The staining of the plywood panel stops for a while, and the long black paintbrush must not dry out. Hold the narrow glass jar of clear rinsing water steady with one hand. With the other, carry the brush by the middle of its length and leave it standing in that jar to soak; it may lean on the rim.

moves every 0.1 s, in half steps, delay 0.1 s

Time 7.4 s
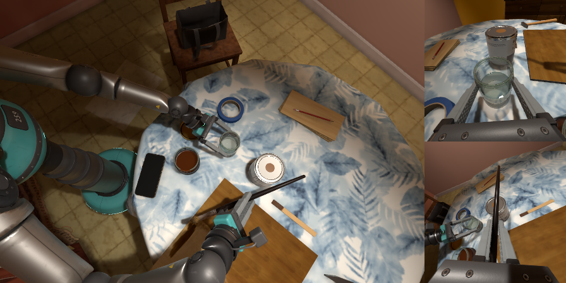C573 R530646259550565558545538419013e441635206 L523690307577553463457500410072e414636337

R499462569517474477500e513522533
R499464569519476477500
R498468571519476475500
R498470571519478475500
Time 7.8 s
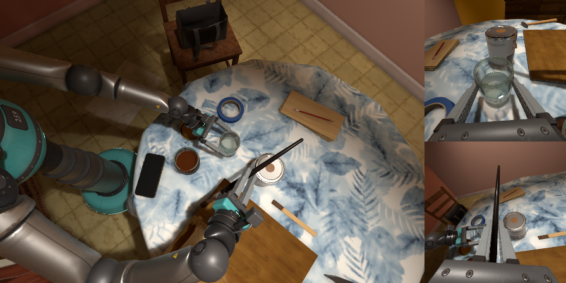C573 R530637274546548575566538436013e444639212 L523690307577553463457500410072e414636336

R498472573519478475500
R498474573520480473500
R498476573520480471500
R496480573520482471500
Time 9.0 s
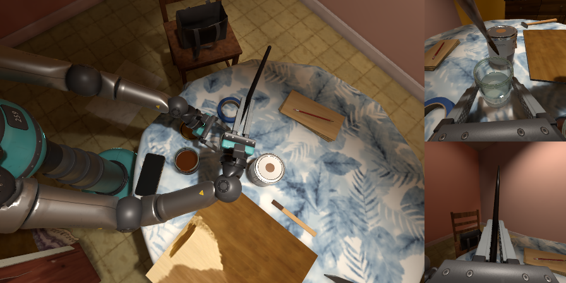C573 R529629320525493597597509475013e450651247 L523690307577553463457500410072e414636336

R499504504500500500500
Re499502508
hold
R500500500
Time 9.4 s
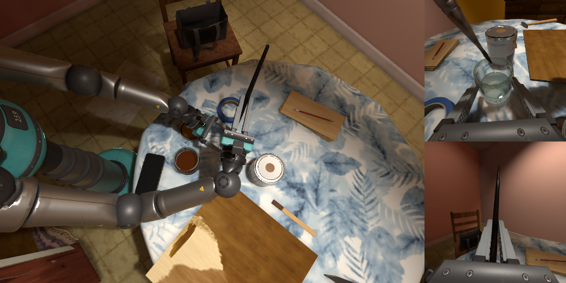C573 R528631322525493597597509476013e450652249 L523690307577553463457500410072e414636336

R500504498
R501514496
R501528492
R498546488500498500500
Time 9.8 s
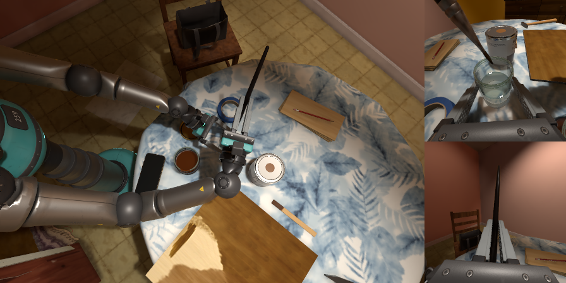C573 R528632322525493597597508476013e449652249 L523690307577553463457500410072e414636336

R496562486
R496570488498500500500
R494570489
R494564489
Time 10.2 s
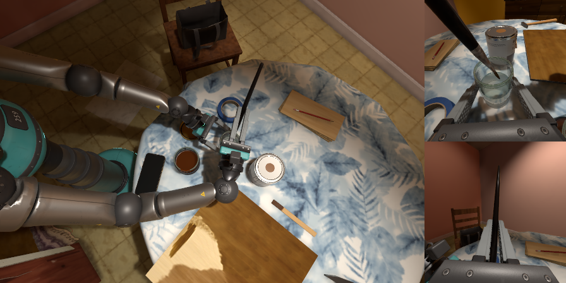C573 R528644319524493597597509476013e447654249 L523690307577553463457500410072e414636336

R494558489
R497548492
R497540494
R497530496
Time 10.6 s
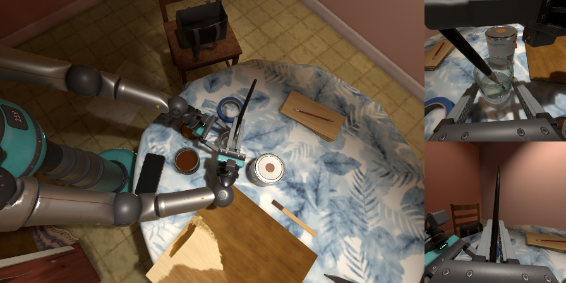C573 R527657317524494597597508476013e446655249 L523690307577553463457500410072e414636336

R497522496
hold
R500504498
hold
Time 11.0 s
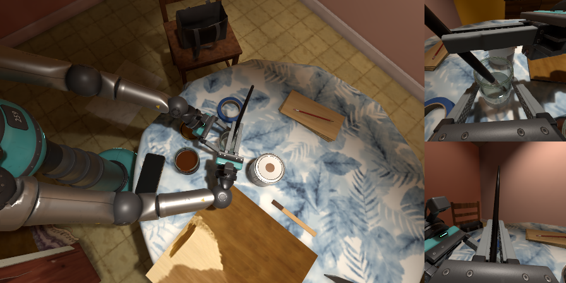C573 R526662316525494597597508476013e446655250 L523690307577553463457500410072e414636336

R500500500
hold
R500500500500500498521
hold
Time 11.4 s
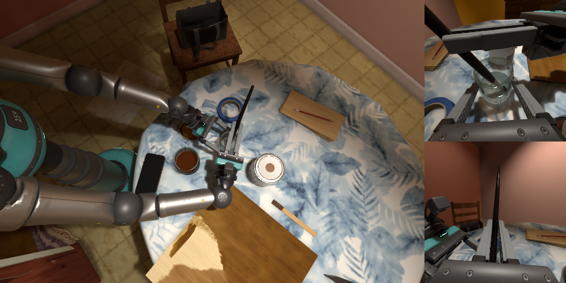C573 R527662316524494597597508476013e446655250 L523690307577553463457500410072e414636336

hold
hold
hold
hold
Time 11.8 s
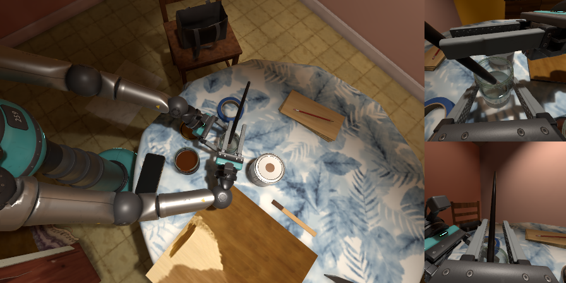C573 R527662316524494597597508476034e446655250 L523690307577553463457500410072e414636336

R499500496500500500540 L500500500500500500510
R496500486500500500540
R494498473500500500540
R490492457500500500537 L496498501
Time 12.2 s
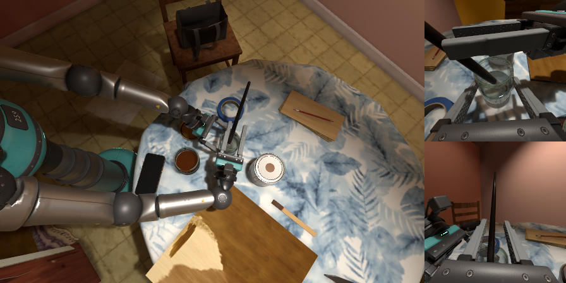C573 R526662314524494597597508476048e445655248 L523690307577553463457500410080e414636336

R487488447 L492496503
R486482443e484508470 L491494505
R486476445 L489492506
R487474451 L483488506
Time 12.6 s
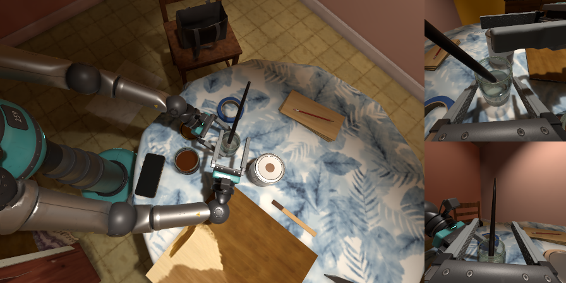C573 R524660304524494597597507476079e442657242 L522689308577553464457500410080e412638340

R490474459 L473480512
R494478471 L462468519
R496484482 L453458525
R497494492 L451450525
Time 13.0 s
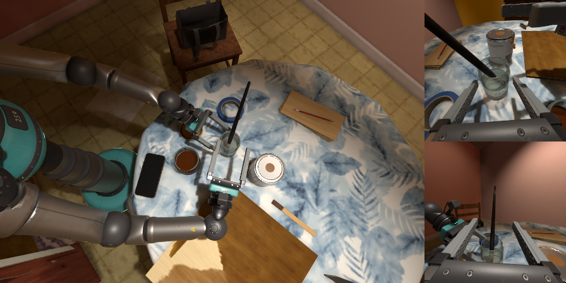C573 R522654295524494597597508476080e439657236 L516684310577553464457500410080e406642349

L457452522
L468464515
L481476509
hold
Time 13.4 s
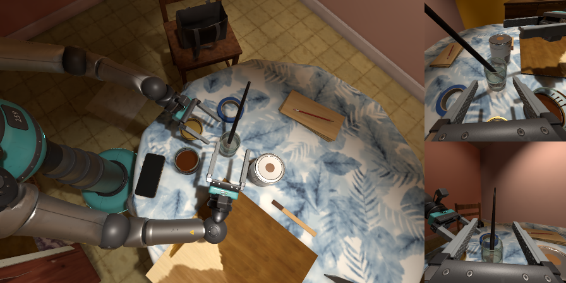C573 R521653294524494597597508476080e439657235 L507675315577553464457500410080e398645360

hold
L500500498
hold
L500500500
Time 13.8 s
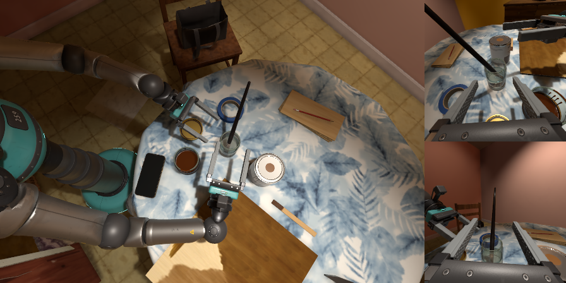C573 R521653294524494597597508476080e439657235 L506674315576553463457500410080e397645361

hold
hold
hold
hold
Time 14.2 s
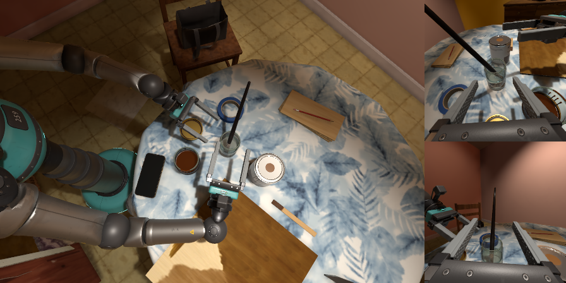C573 R521653294524494597597508476080e439657235 L506674315576553463457500410080e397645361

hold
hold
hold
hold
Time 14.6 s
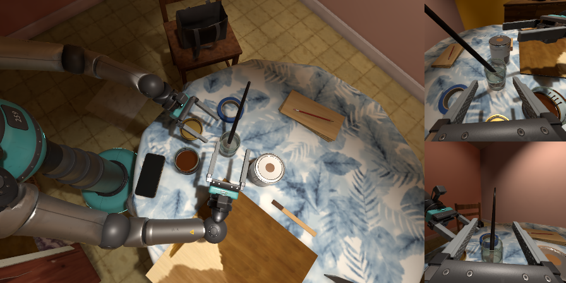C573 R521653294524494597597508476080e439657235 L506674315576553463457500410080e397645361

hold
hold
hold
hold
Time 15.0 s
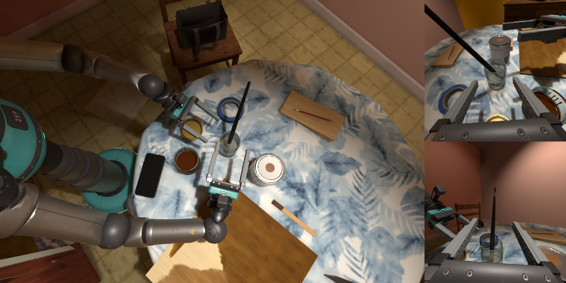C573 R521653294524494597597508476080e439657235 L506674315576553463457500410080e397645361

hold
hold
hold
hold
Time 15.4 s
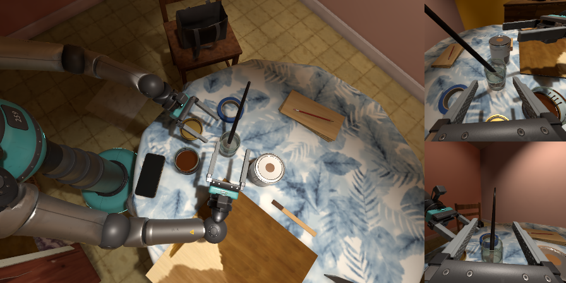C573 R521653294524494597597508476080e439657235 L506674315576553463457500410080e397645361

done
